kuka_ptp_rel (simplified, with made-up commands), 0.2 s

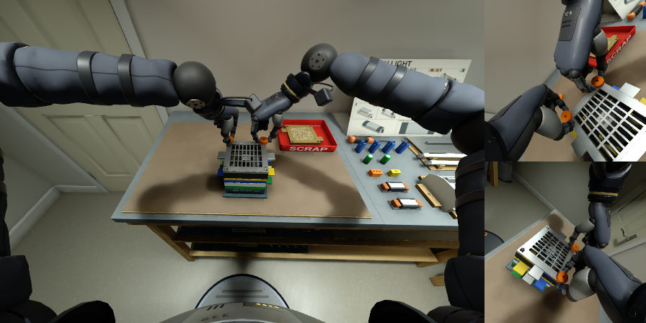R joints 100 38 -89 94 121 -68 -39, 504 -66 151, 0 0 -100, -5 100 0, 10, tips 14 29 124, 15 64 125, 7 44 65, -10 41 57, -21 40 52. L joints 117 31 -104 114 77 -66 70, 506 36 151, -1 1 -100, -95 31 1, 10, tips 16 -30 124, 15 -63 125, 7 -45 63, -10 -42 56, -22 -42 51. Torso joints 616. Base. Head 0 48. Camera 129 -1 466, 67 0 -74, 0 -100 0

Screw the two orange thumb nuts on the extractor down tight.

R: PTP_REL {A1 6.23, A2 3.29, A3 -7.00, A4 8.84, A5 -10.33, A6 10.41, A7 25.03}
R: GRIP(0.0)
R: SET_middle({middle_x 0.0, middle_y 1.0, middle_z -0.7})
R: SET_ring({ring_x -0.9, ring_y 0.8, ring_z -0.6})
L: PTP_REL {A1 -3.32, A2 3.85, A3 2.38, A4 -2.82, A5 8.64, A6 8.14, A7 -26.70}
L: GRIP(0.0)
